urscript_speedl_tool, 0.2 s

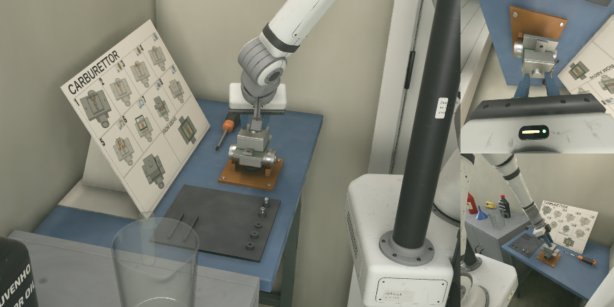R 63 582 1156, -2 83 55, -100 0 -2, 30. Base. Camera 699, 1 49 87, 100 -2 0

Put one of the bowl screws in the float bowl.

speedl(in_tool([-0.012, -0.002, -0.027, 0.00, 0.00, 0.00]), a=5)
rq_move(185)
set_base([0.000, 0.000, 0.00])
